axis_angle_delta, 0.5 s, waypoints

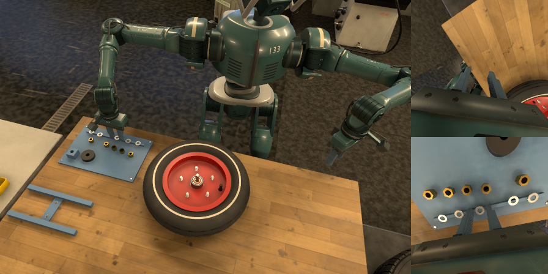R 281 -497 28, 0 0 -100, -21 -98 0, 29. L 418 269 195, 0 -1 -100, 63 -78 1, 39. Base. Camera 981 -126 894, -65 -2 -76, -8 100 5

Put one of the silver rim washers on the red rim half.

right position: -0.1 0.0 -0.1; rotation: 0.82 0.47 -0.33 0.6; gripper: 0.0
left position: 0.0 0.0 0.0
